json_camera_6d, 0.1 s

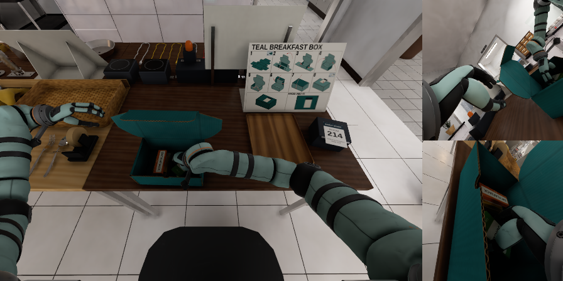R -108 106 603, 0 57 82, -77 -53 36, 42, tips 13 13 104, 17 68 105, 3 68 105. L -375 -70 513, 71 22 67, -65 56 51, 40, tips 13 -13 104, 18 -66 105, 4 -66 106. Base. Head 0 47. Camera 1350, 0 -57 -82
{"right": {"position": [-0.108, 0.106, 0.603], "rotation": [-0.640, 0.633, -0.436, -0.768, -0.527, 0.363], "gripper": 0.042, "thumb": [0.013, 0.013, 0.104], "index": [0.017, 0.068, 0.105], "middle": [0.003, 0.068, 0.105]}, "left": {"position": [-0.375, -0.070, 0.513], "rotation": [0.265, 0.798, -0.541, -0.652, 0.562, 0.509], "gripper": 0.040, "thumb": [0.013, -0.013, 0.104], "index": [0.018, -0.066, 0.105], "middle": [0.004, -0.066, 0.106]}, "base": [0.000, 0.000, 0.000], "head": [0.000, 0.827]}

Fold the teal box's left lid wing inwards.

{"right": {"position": [-0.107, 0.110, 0.608], "rotation": [-0.639, 0.632, -0.439, -0.770, -0.525, 0.364], "gripper": 0.027, "thumb": [0.015, 0.041, 0.098], "index": [0.017, 0.048, 0.101], "middle": [0.003, 0.060, 0.104]}, "left": {"position": [-0.377, -0.070, 0.516], "rotation": [0.265, 0.795, -0.545, -0.664, 0.561, 0.495], "gripper": 0.040, "thumb": [0.013, -0.013, 0.104], "index": [0.018, -0.066, 0.105], "middle": [0.004, -0.066, 0.106]}, "base": [0.000, 0.000, 0.000], "head": [0.000, 0.827]}
